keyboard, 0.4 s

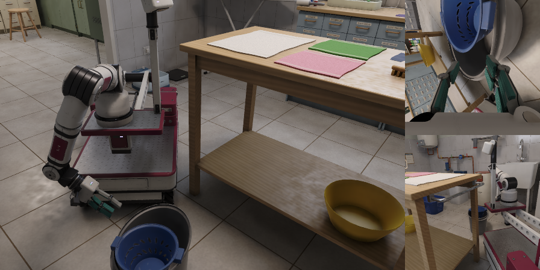R -326 815 856, 74 67 -9, -66 74 12, 52. Camera 1178, 1 50 87, 100 -1 0

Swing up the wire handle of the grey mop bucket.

> a17 f22 s14 k2 e3 l1
